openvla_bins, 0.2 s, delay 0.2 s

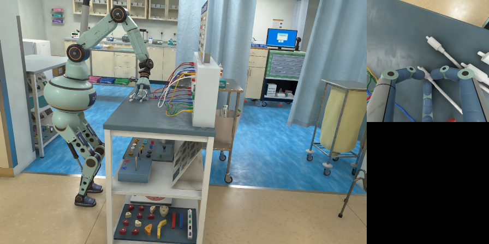R -270 -141 1775, -9 96 -27, 1 27 96, 15, tips 0 -15 133, 14 7 133, -14 7 133. Base. Camera 1336, 7 -94 -33

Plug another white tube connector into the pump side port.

128 128 129 128 128 128 12 128 128 128 127 127 128 129 128 128 128 128 128
